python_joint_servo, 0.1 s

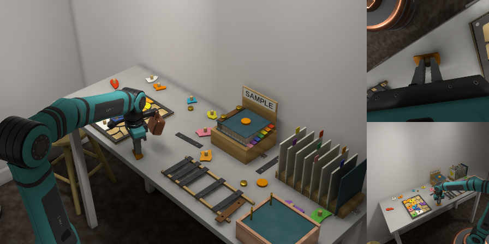R joints -20 -9 124 0 66 40, 500 160 25, 0 0 -100, 34 94 0, 13. Base. Camera -379 -1063 1212, 55 60 -58, 72 -70 -4
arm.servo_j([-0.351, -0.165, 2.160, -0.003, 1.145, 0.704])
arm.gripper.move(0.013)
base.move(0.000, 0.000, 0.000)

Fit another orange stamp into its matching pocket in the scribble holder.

arm.servo_j([-0.352, -0.168, 2.154, -0.003, 1.154, 0.705])
arm.gripper.move(0.000)
